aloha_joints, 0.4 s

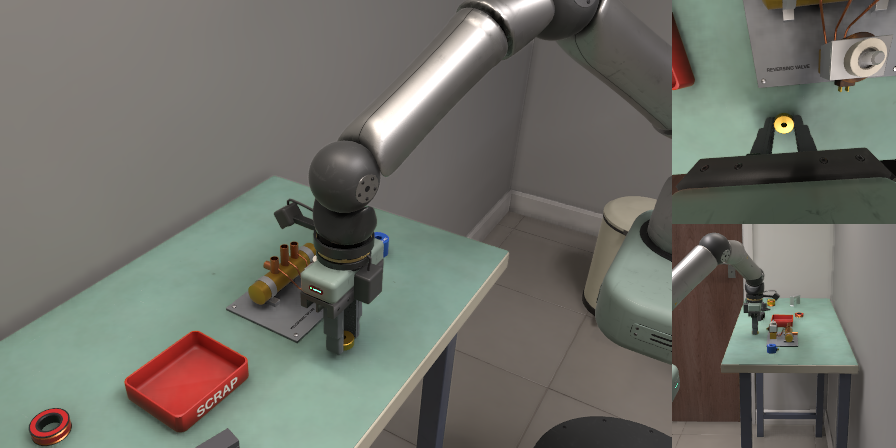R joints -38 49 33 77 -28 62 -105, 374 521 19, 0 0 -100, 0 -100 0, 27. Torso joints 449. Camera 37 1046 560, 47 -71 -52, -83 -55 0
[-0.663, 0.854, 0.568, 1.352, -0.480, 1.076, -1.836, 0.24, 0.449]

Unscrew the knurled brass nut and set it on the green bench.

[-0.664, 0.858, 0.567, 1.354, -0.483, 1.069, -1.836, 0.37, 0.449]
